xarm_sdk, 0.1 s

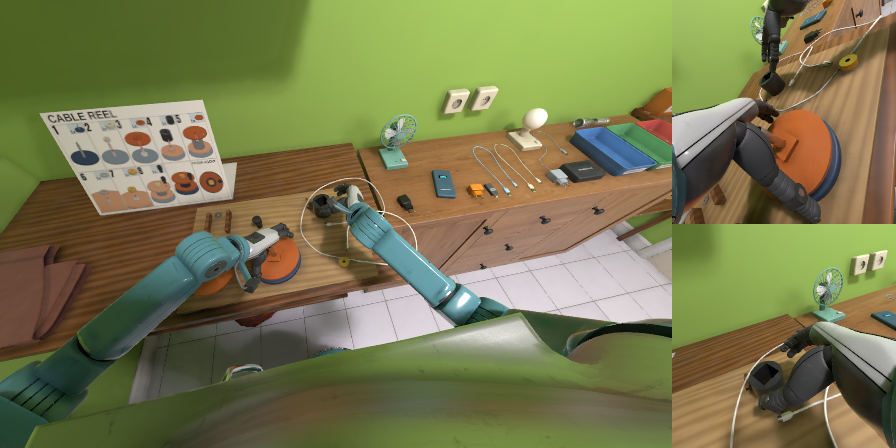R 537 -85 910, 50 58 -64, 75 -66 0, 76, tips 15 2 125, 24 93 125, 6 93 125. L 415 94 863, 1 -5 -100, -79 61 -4, 96, tips 15 29 113, 22 -120 115, 4 -120 118. Base. Camera 118 -14 1414, 55 -11 -83, -20 -98 0
right.set_servo_cartesian([536.9, -84.9, 909.7, -179.7, -49.8, 48.6])
right.set_gripper_position(671)
right.move_thumb(15.0, 2.4, 124.5)
right.move_index(23.6, 93.1, 125.3)
right.move_middle(6.3, 93.3, 125.4)
left.set_servo_cartesian([415.1, 93.9, 862.6, -177.5, -1.8, -128.0])
left.set_gripper_position(850)
left.move_thumb(15.3, 29.2, 113.3)
left.move_index(21.7, -120.2, 115.3)
left.move_middle(4.3, -119.9, 117.6)
base.move(0.0, 0.0, 0.0)

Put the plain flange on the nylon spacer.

right.set_servo_cartesian([544.7, -84.8, 902.7, -179.7, -49.8, 45.1])
right.set_gripper_position(668)
right.move_thumb(15.0, 1.6, 124.0)
right.move_index(23.6, 92.4, 125.3)
right.move_middle(6.3, 92.3, 125.4)
left.set_servo_cartesian([417.0, 107.7, 879.7, -175.9, -5.5, -123.1])
left.move_thumb(15.3, 37.2, 105.3)
left.move_index(21.5, -130.0, 106.5)
left.move_middle(4.3, -129.4, 109.2)
